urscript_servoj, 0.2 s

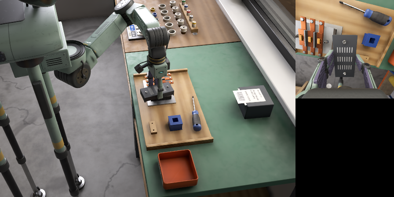R joints -38 107 64 124 62 101 86, 531 -165 126, 0 0 -100, 4 -100 0, 57. Torso joints 600. Base. Camera 219 -1094 1012, 20 69 -69, 96 -30 -1
servoj([-0.6664, 1.8623, 1.1171, 2.1610, 1.0737, 1.7641, 1.4931])
rq_move(133)
set_torso([0.600])
set_base([0.000, 0.000, 0.0000])

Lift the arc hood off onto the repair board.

servoj([-0.6343, 1.8101, 1.2022, 2.2233, 1.1596, 1.7070, 1.6060])
rq_move(143)
set_base([0.000, 0.000, -0.0001])
